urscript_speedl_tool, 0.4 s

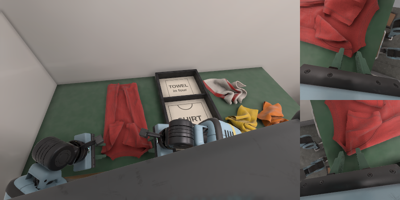R 5 557 200, -40 90 18, -8 -22 97, 32. L -191 557 178, 29 90 32, 18 28 -94, 32. Base. Head -15 52. Camera 1399, 0 79 61, 100 0 0

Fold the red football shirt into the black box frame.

speedl(in_tool([-0.014, 0.060, -0.086, 0.12, -0.01, 0.03]), a=5) # right
rq_move(182) # right
speedl(in_tool([-0.008, -0.056, -0.076, 0.07, 0.04, 0.01]), a=5) # left
rq_move(180) # left
set_base([0.000, 0.000, 0.000])
set_head([0.00, 0.00])
